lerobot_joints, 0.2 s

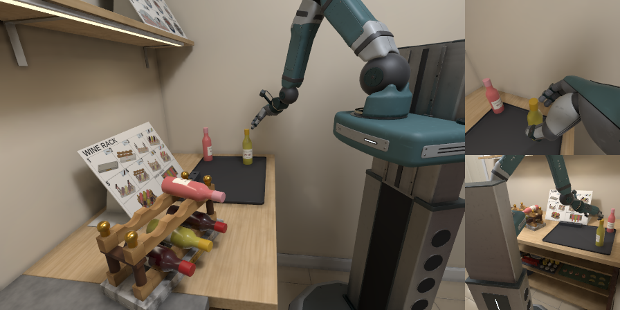R joints 66 33 132 -37 55, 311 -466 222, 63 -19 -75, -29 -96 0, 54, tips 15 13 125, 21 82 126, 4 81 125. Torso joints 772. Base. Camera 562 595 462, -12 -93 -34, -99 15 -4
{"j1.pos": 65.6, "j2.pos": 32.7, "j3.pos": 131.7, "j4.pos": -37.3, "j5.pos": 55.4, "grip.pos": 56, "thumb_x.pos": 15.2, "thumb_y.pos": 12.8, "thumb_z.pos": 124.8, "index_x.pos": 21.4, "index_y.pos": 81.6, "index_z.pos": 125.5, "middle_x.pos": 3.8, "middle_y.pos": 81.2, "middle_z.pos": 125.4, "t1.pos": 771.8, "forward.pos": 0.0, "left.pos": 0.0, "turn_left.pos": 0.0}

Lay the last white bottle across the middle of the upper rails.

{"j1.pos": 65.6, "j2.pos": 33.6, "j3.pos": 129.9, "j4.pos": -36.3, "j5.pos": 55.3, "grip.pos": 62, "thumb_x.pos": 15.2, "thumb_y.pos": 7.8, "thumb_z.pos": 124.8, "index_x.pos": 21.4, "index_y.pos": 85.6, "index_z.pos": 125.5, "middle_x.pos": 3.8, "middle_y.pos": 86.2, "middle_z.pos": 125.4, "t1.pos": 771.7, "forward.pos": -0.1, "left.pos": 0.0, "turn_left.pos": 0.0}
